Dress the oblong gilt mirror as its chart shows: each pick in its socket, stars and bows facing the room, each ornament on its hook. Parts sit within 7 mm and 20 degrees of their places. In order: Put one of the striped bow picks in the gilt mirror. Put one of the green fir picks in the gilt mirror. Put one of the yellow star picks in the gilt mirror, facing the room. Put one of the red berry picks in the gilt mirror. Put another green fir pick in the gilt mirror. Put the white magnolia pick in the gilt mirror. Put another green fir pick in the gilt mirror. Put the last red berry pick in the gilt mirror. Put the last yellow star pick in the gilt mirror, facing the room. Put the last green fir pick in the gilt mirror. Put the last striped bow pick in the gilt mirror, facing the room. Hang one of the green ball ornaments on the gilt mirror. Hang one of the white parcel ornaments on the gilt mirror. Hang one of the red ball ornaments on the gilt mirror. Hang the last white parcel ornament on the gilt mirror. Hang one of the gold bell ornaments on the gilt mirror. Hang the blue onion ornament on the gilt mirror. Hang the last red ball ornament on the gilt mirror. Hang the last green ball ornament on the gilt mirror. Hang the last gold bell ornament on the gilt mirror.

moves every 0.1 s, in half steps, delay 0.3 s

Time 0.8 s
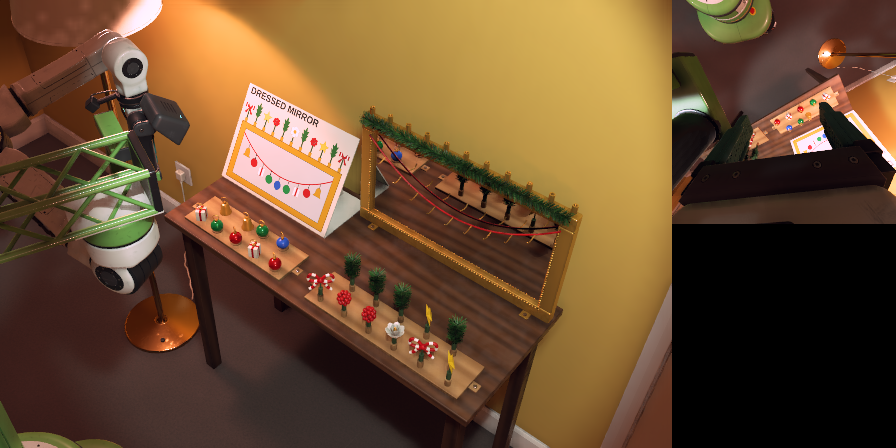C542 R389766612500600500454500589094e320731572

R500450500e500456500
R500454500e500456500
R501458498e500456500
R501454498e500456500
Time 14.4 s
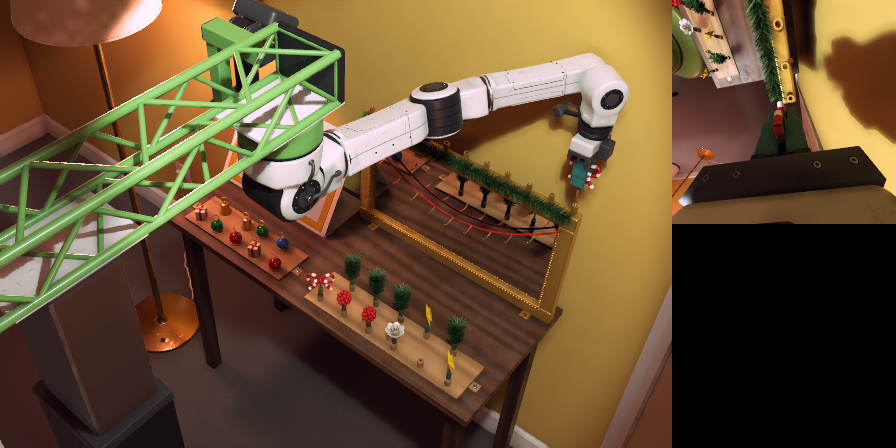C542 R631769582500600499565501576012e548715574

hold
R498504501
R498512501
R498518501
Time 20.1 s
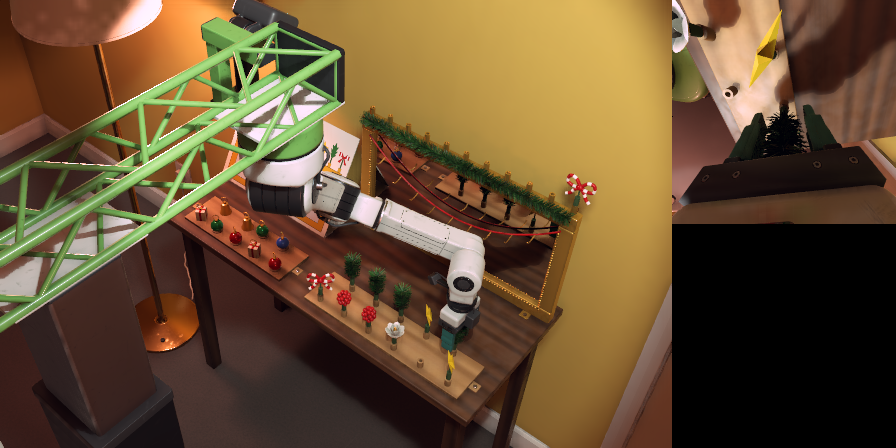C542 R569863551500600500566500576053e497774579

hold
hold
R500498500
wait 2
R500496500
R500466500
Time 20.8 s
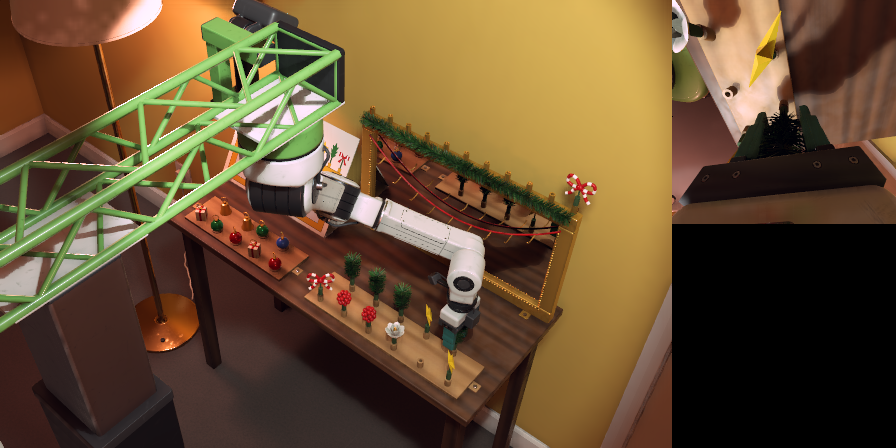C542 R569863551500600500566500576038e497774579

R501430502500500500491
R508400506
R515382511e510452539
R526376518e522444539
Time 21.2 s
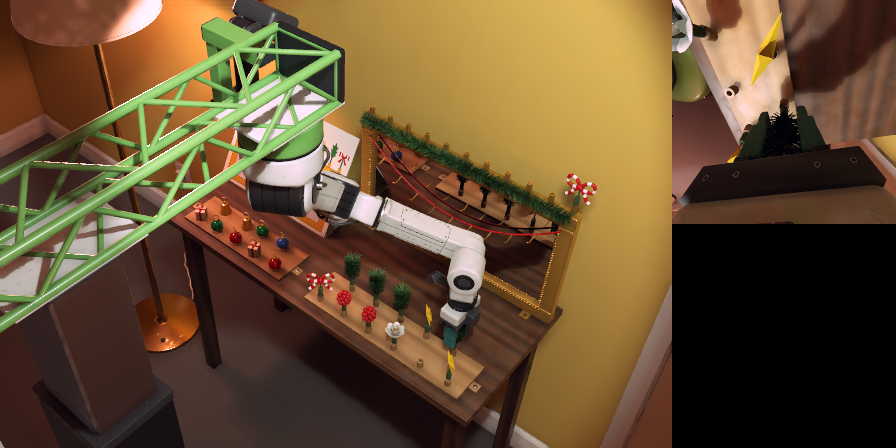C542 R569858551500600500566500576037e496771582

R536378524e530444532
R545382528e538444526
R549384532e541440523
R550386534e542438519
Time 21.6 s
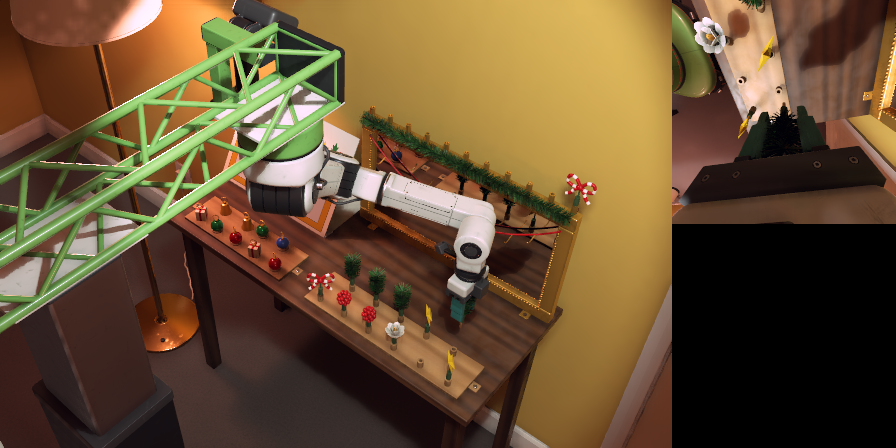C542 R574830555500600500566500576037e500761589

R551386535e543436516
R551386535e543434513
R551386535e543432510
R548386535e545430506
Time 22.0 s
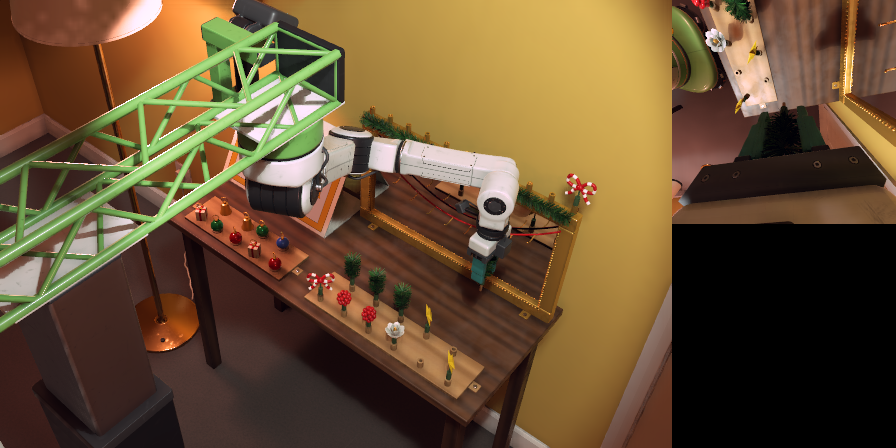C542 R584808561500600500566500576037e509747594

R548386535e544428502
R552388537e543426498
R558394543e549426490
R565410555e553430481
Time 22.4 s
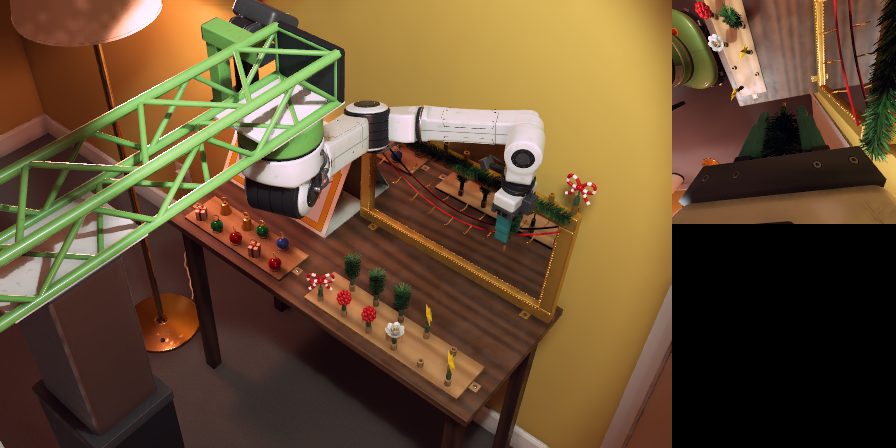C542 R596780570500600500566500575037e518732595

R574430565e559438471
R574466571e557452465
R568500571
R547530552
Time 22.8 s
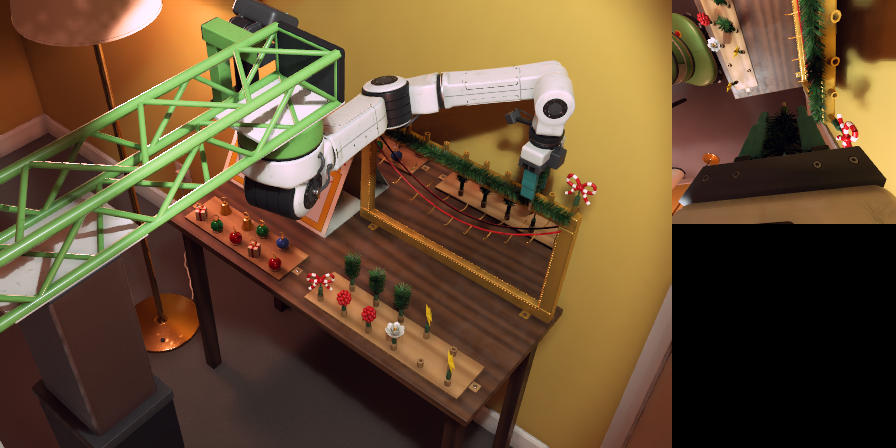C542 R610761581499600499566501575037e530717591

R526548528
R510540512
hold
hold
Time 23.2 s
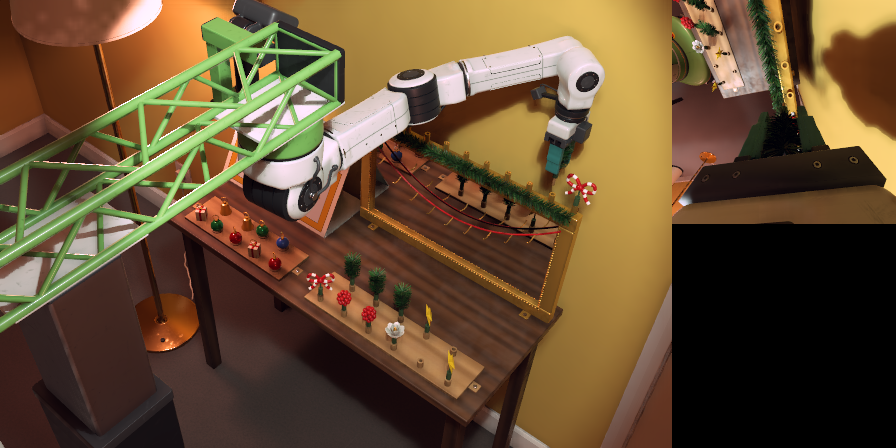C542 R620765592499600500566501576037e539715584

hold
hold
hold
R497508500
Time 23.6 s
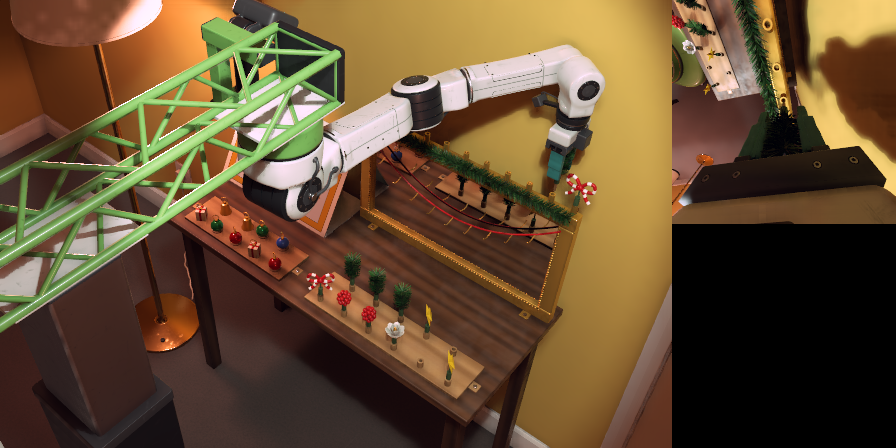C542 R621767592500600500566500576037e539716584

R496518501
R496524501
R500524500
R500524500
R500522500
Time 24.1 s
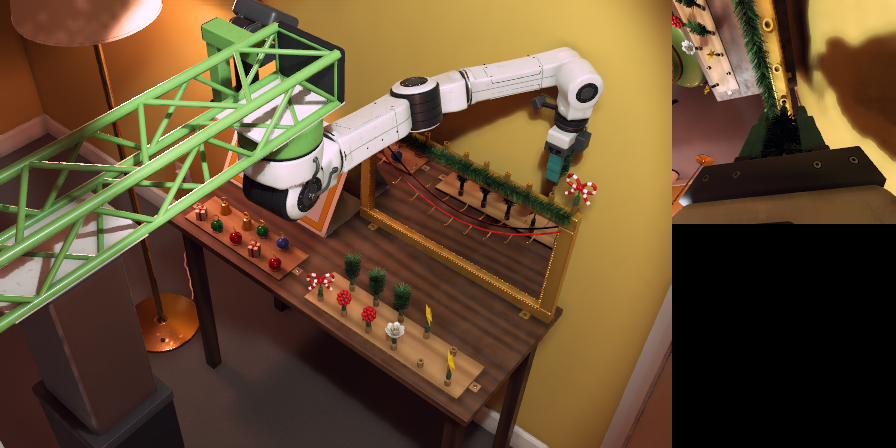C542 R620770592500600500565500576037e538718584

R499514498
hold
hold
R500498500
